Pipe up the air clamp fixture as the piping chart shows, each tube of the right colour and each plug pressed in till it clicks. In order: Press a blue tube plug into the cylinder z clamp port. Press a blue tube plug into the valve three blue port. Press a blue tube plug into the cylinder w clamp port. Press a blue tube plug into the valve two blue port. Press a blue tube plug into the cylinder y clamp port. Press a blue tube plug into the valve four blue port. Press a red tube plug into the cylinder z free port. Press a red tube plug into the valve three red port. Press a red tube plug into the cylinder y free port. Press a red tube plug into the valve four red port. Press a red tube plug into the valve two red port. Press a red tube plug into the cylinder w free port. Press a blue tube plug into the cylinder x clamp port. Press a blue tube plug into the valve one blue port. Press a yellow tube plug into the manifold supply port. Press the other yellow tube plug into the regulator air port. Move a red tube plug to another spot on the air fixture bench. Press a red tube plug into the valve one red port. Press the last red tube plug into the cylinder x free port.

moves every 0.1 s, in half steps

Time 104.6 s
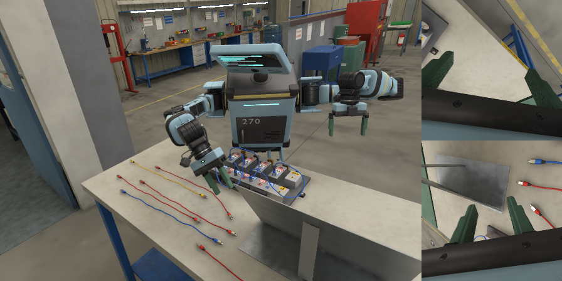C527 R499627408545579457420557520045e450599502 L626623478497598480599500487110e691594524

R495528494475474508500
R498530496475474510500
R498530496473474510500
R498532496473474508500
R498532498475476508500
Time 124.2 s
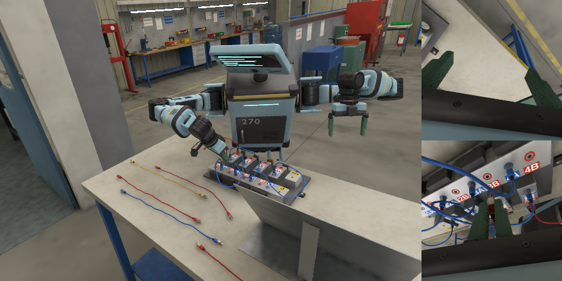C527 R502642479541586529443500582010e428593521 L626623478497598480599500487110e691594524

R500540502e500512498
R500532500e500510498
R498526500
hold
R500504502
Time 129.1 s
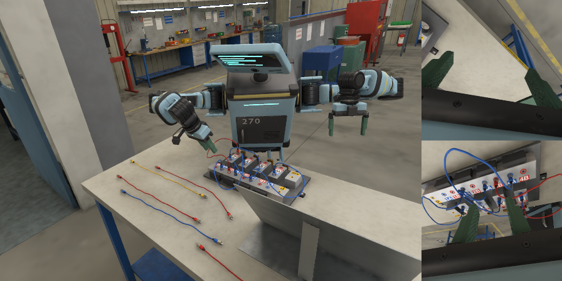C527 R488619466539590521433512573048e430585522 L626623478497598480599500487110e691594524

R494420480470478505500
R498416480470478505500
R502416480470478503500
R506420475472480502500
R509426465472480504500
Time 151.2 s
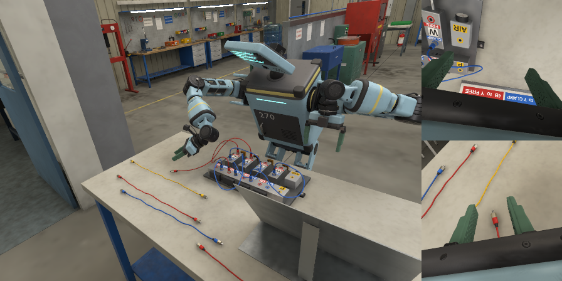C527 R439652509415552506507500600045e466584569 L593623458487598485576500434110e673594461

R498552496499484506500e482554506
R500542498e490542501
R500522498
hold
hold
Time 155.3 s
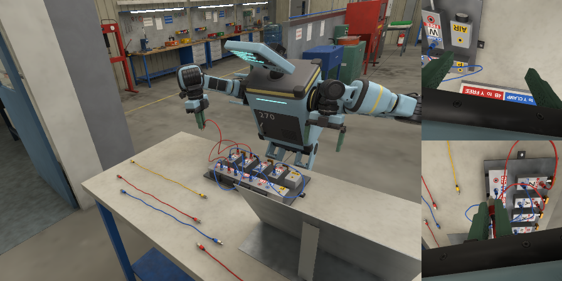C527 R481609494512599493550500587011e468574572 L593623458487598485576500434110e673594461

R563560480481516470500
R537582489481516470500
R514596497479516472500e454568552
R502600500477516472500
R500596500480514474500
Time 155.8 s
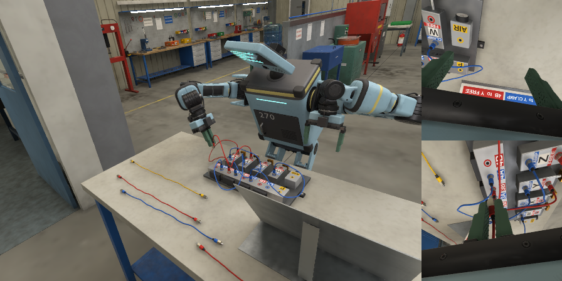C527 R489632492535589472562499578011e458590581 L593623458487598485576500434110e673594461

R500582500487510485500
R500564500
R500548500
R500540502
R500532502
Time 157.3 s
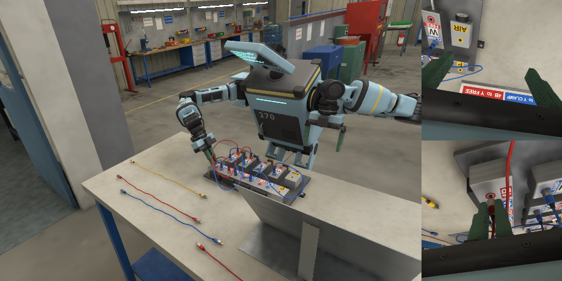C527 R489653492540585466565500576011e454605587 L593623458487598485576500434110e673594461

R500520500
R500524500
R500528500
R500530500
R500524500
hold
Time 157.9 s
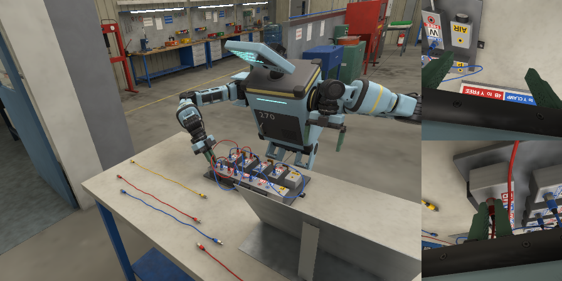C527 R489655492541584465565500576011e454607587 L593623458487598485576500434110e673594461

hold
R500510500502500500500
R500498500500500500500
R500496500
hold
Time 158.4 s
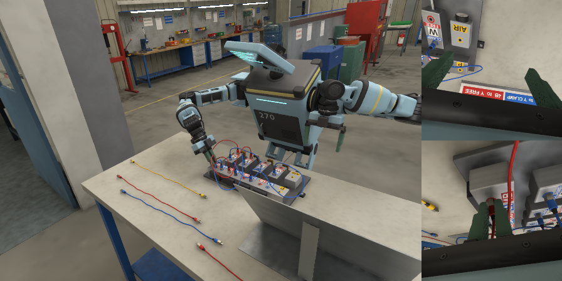C527 R489655492541584465565500576011e454607588 L593623458487598485576500435110e673594461

hold
hold
R500498500500498500512
hold
R500500500
hold
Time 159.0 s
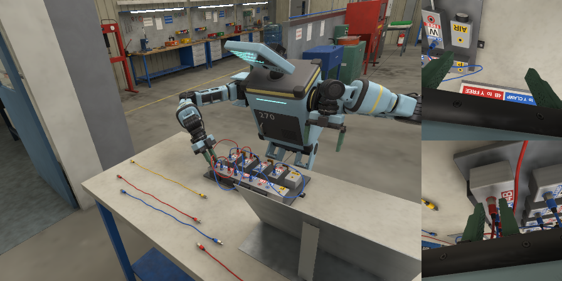C527 R489655492541584465564500577023e454607587 L593623458487598485576500434110e673594461

hold
hold
hold
hold
R493486507
R485470513
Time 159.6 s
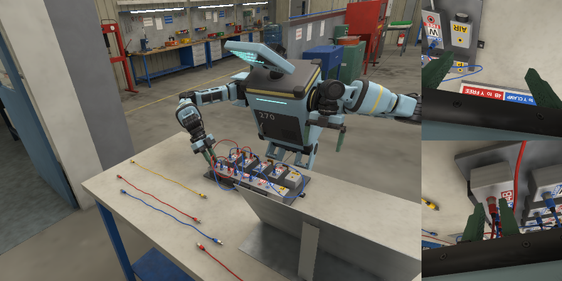C527 R488653493541584465564500577023e454607588 L593623458487598485576500434110e673594461

R478454518
R474444522
R470434527
R464426529e495464533
R465426531
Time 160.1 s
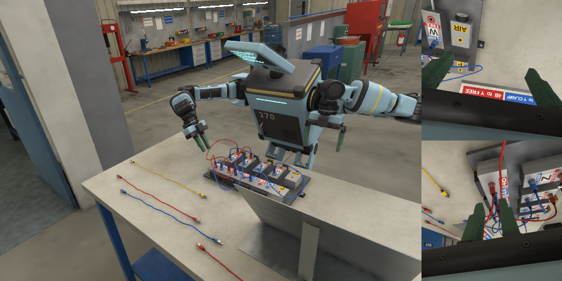C527 R479636500541584465564501577023e452599595 L593623458487598485576500434110e673594461

R464428529
R470440525
R476446520
R483460516
R489468509
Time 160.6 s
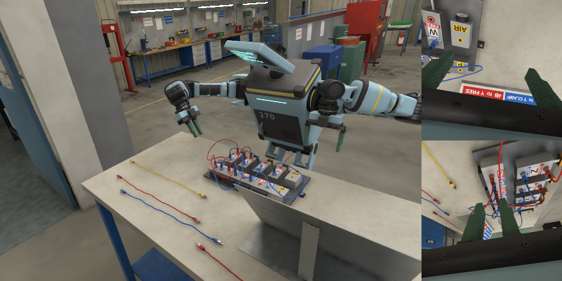C527 R473622505541584465564500577023e452593600 L593623458487598485576500434110e673594461

R494484505
hold
hold
hold
hold
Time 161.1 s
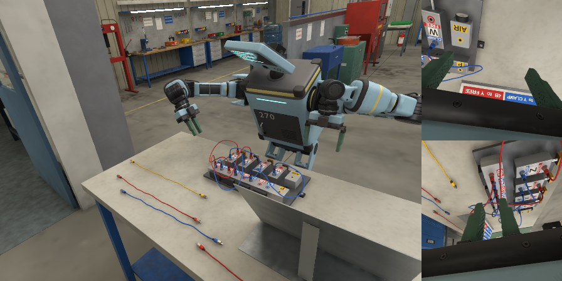C527 R472620506541584466564500577023e452592600 L593623458487598485576500434110e673594461

B503497504
B509492512
B517485523
B524478533
B530473541
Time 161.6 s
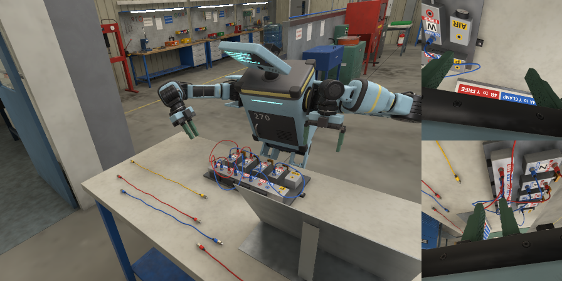C527 R468620495543585469558500582023e443592590 L592623457488598484580500441110e672594465

B534469546
B535468548
B534469547
B533472545
B528475539
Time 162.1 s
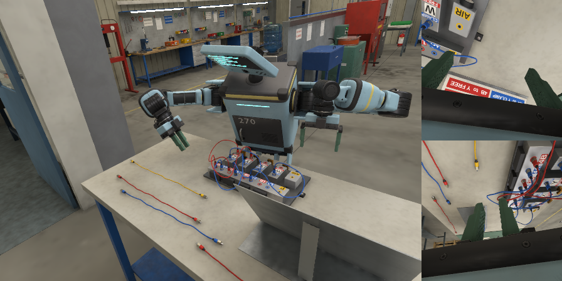C527 R461620471548584477542500591023e419592560 L589623455491598482590500456110e667594477

B521481530
B514487520
B507494510
hold
hold
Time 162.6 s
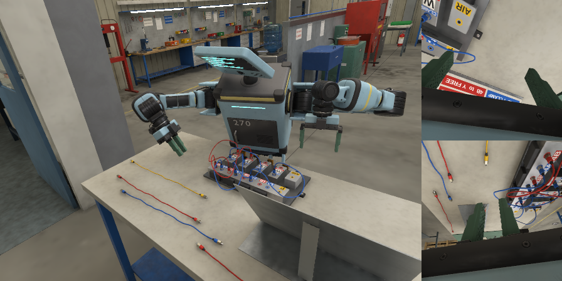C527 R460620464549584480538500593023e412592547 L589623454492598482592500460110e664594481

hold
hold
hold
hold
hold
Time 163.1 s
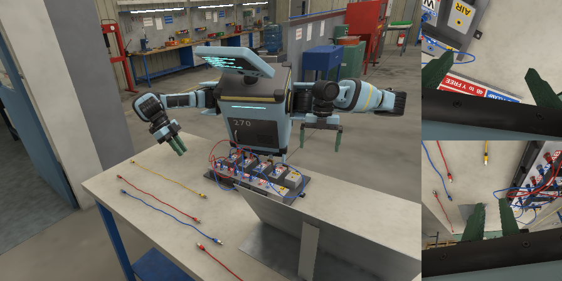C527 R460620464549584479538500593023e412592547 L589623454492598482592500460110e665594481

R487506507507502513523
R469514515516504525500
R456518520519504530500
R446522525519504530500
R436528530519506530500
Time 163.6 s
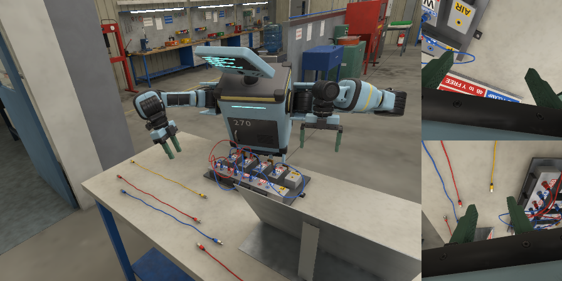C527 R449625468528596491541497591046e414588546 L589623454492598482592500460110e665594481

R427532533519506532500
R425534535519504532500
R425532535519504530500
R427532533519506530500
R427532533519506530500
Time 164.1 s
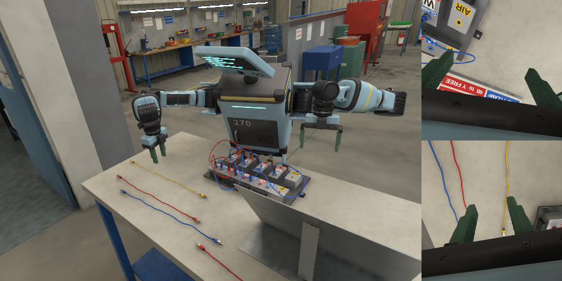C527 R429634477499600507547495588046e413587548 L589623455492598482592500460110e665594481

R425534533519504530500e500496502
R425532535521504530500
R425532535519504532500
R427534533519504532500
R427532533519504530500
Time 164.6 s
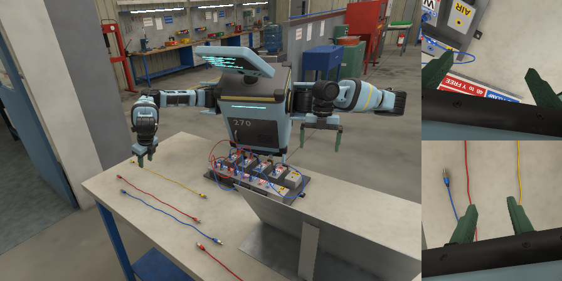C527 R408643486471593524553494585046e412588549 L589623455492598482592500460110e665594481

R427532533519504530500
R427532535519506532500
R429532532519506532500
R427532533519504530500e503512488
R427532533519504530500
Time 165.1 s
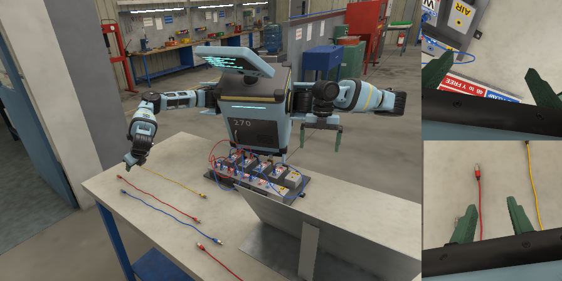C527 R388652495448575541558496581046e412592547 L589623454492598482592500460110e665594481

R430528530517504531500
R434528530519504530500
R442526527519504530500
R450522523517504529500
R459518516510502519500
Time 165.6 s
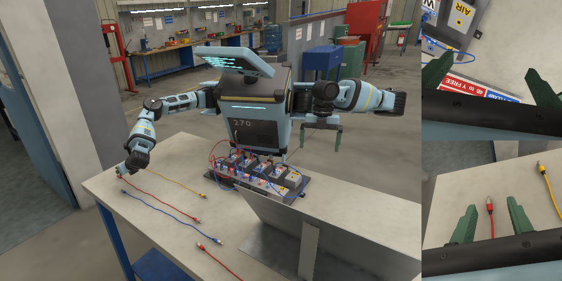C527 R372659501433551554562500578046e414599542 L589623454492598482592500460110e665594481

R467516515505500508500
R481508510
hold
hold
R502500498
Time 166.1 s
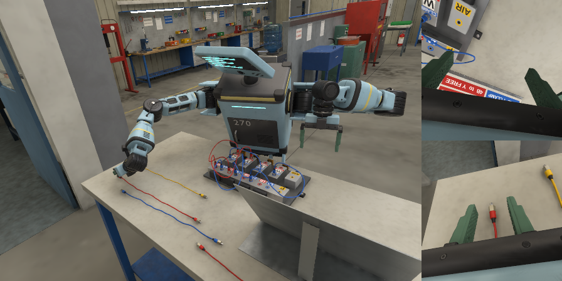C527 R369660503432550554562500578046e414600543 L589623454492598482592500460110e665594481

R500504500500500500480
R488526503498500498500
R478546506
R482542504
R494528501
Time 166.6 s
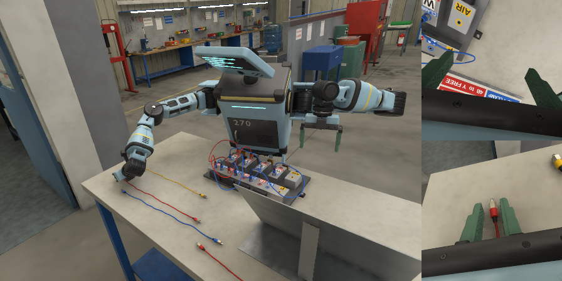C527 R365668503433551554562500578026e414605542 L589623454492598482592500460110e665594481

R502516500
R502510500
hold
hold
R500504500500500498474
hold
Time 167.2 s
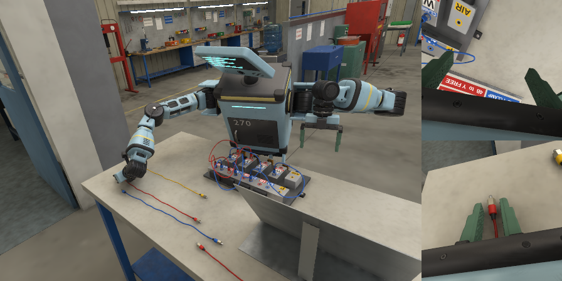C527 R366670503433551554562500578025e415606541 L589623455492598482592500460110e665594481

hold
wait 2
R500504502
hold
hold
R508484501
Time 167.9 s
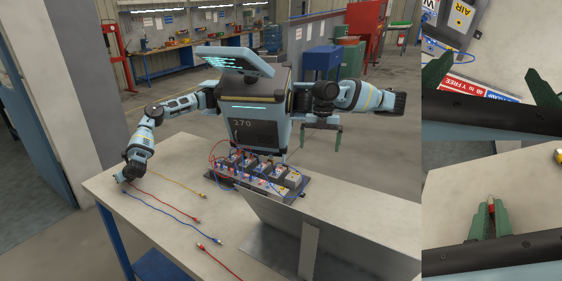C527 R366670503433551553562500578010e415606541 L590623454492598482592500460110e665594481

R518462498500498498500
R523440492493492491500e487446529
R529430491486484483500
R535414489484480479500
R541408488486480477500
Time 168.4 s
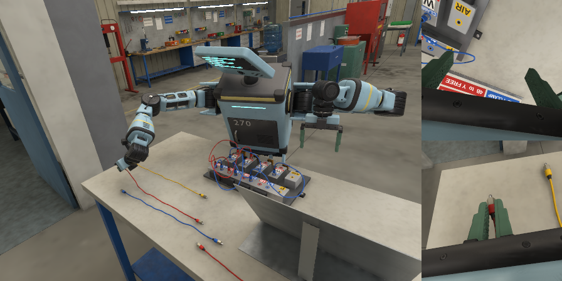C527 R372654502433562542553501585010e410593551 L589623454492598482592500460110e665594481

R549406486488480477500
R557410483490480477500
R566418480490480477500
R576426479490480475500e504462522
R584440476492480475500e507466511
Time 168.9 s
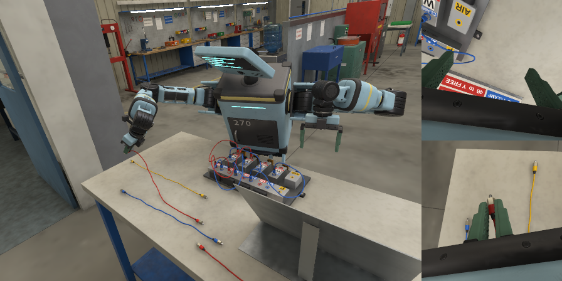C527 R389630497443579522536500593010e409582561 L589623454492598482592500460110e665594481

R592450474492480475500e508474499
R600462471492480475500e509480491
R602472471494480474500e511482485
R606478471496478474500e512486479
R606482471496478474500e514486475
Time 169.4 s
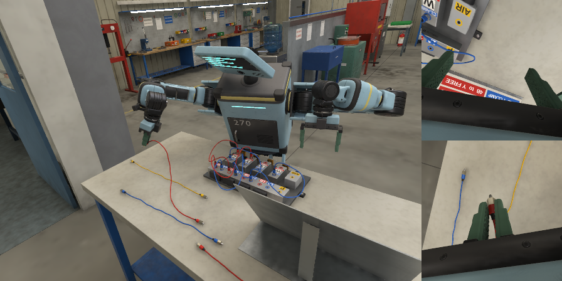C527 R416620490460591507516500599010e412576559 L589623454492598482592500460110e665594481

R606488471498480472500e515488471
R606490471498480472500
R608496470498480474500
R610498468500480474500
R608500470502480472500
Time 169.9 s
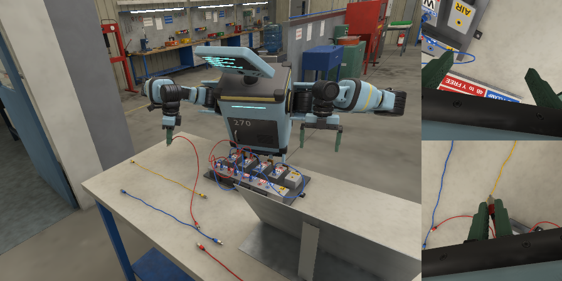C527 R445618483482598500497500600010e417574549 L589623455492598482592500460110e665594481

R608502470502478472500
R608504470502478474500e528500453
R608502470502480474500
R608504472504480474500
R608506472506478473500
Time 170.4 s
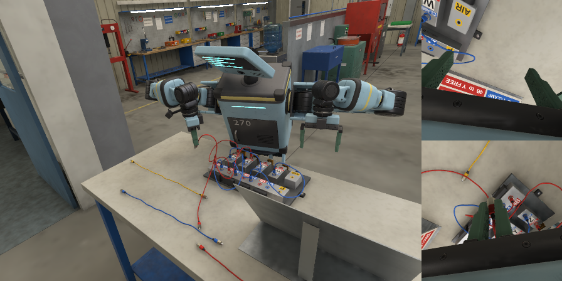C527 R475618476506600502477500597010e425575536 L589623455492598482592500460110e665594481

R610506472508478475500
R608506470508480475500
R608510472508480475500
R608516474508480475500
R606522474510480475500
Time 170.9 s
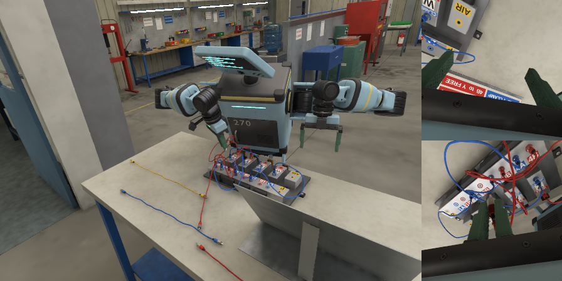C527 R504620469527595513458500591010e439581519 L589623454492598482592500460110e665594481

R596534475510480477500
R563566484512480477500
R526592494512480479500
R504586500507488487500
R498564500
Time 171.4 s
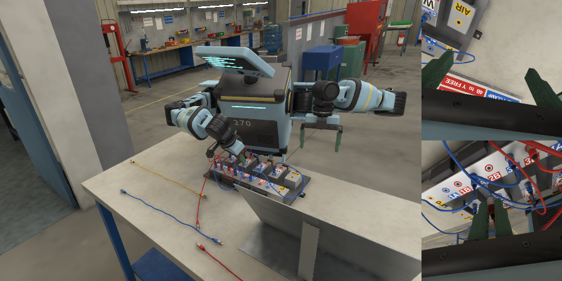C527 R519638466541586529443500582010e449597510 L589623454492598482592500460110e665594481

R498548502
R500540502500500500500
R498530500
R498522498
R500512500
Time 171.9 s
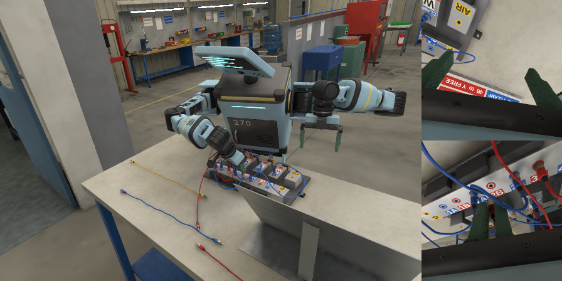C527 R518648466541587529443500582010e448603510 L589623454492598482592500460110e665594481

hold
hold
hold
hold
hold
hold
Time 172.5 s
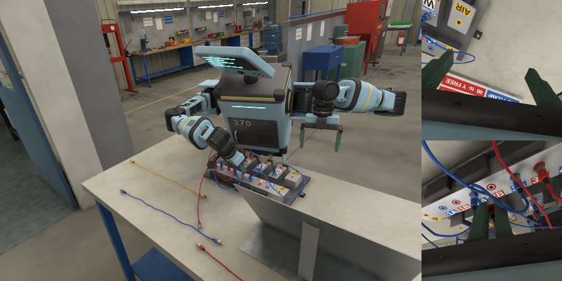C527 R519648466541587529443500582010e448603510 L589623454492598482592500460110e665594481

R512500497502500500500
R520502496504500500500
R516510499
R506518499
R500518500
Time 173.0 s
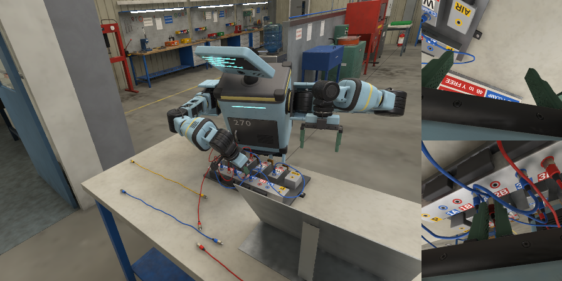C527 R522650465541586530443498582010e451604509 L590623454492598482592500460110e665594481

R498514500
R490508505
R481504508
R475500510
R477500510
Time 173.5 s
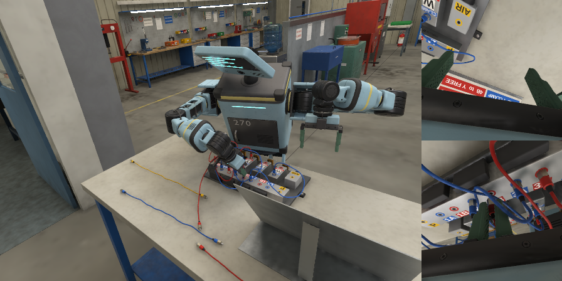C527 R518652467541586530443499582010e447605511 L589623454492598482592500460110e665594481

R487500507
hold
R506500497
R512500495
R512500495
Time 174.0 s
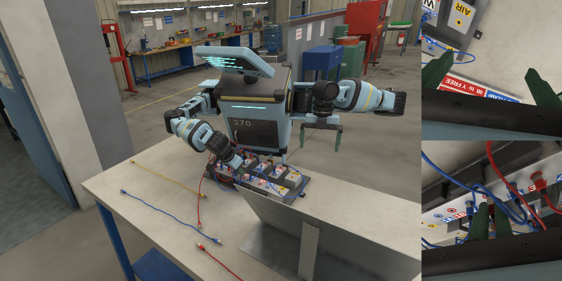C527 R517652467541586530443498582010e447605511 L589623454492598482592500460110e665594481

R508500495
hold
R502502500
R500508500
R500516500
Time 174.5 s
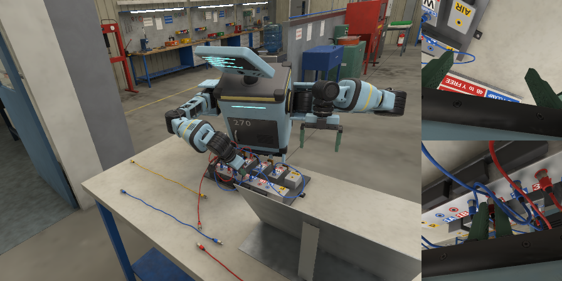C527 R519653466541586530443499582010e448605510 L589623455492598482592500460110e665594481

R500522500
R500526500500500500500
R500530500e500506500
R500532500
hold
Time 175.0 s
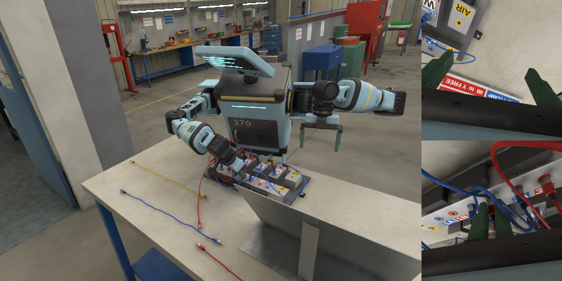C527 R519655467543585531442499582011e448606510 L589623455492598482592500460110e665594481

hold
hold
R498506500
R498484498
R498468498
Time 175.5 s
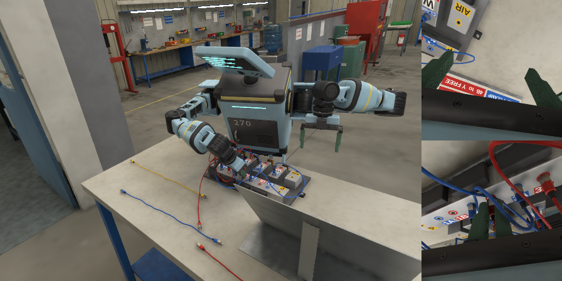C527 R519653467541586531442498582010e448605510 L590623454492598482592500460110e665594481

R498454498
R498472500
R500490500
hold
hold
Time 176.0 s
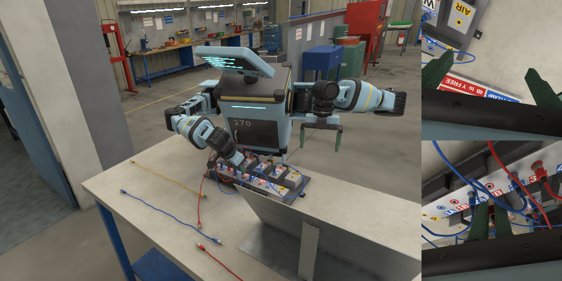C527 R518648466541586530443499582010e448602510 L589623454492598482592500460110e665594481

hold
hold
hold
hold
R494504505504500496500
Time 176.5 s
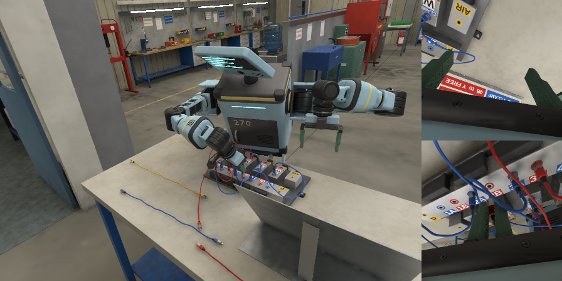C527 R518648467542586531442499582010e448602510 L589623454492598482592500460110e665594481

R489508509505500493500
R488516505
R496520502502500498500
R500518500
R502514500
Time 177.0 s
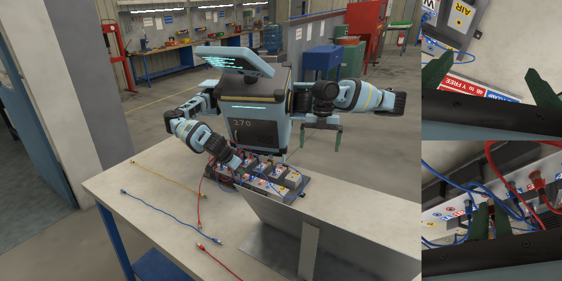C527 R517652467544583533442498582010e446606511 L589623454492598482592500460110e665594481

R510508495
R519504492
R523500490
R523500490
R513498493
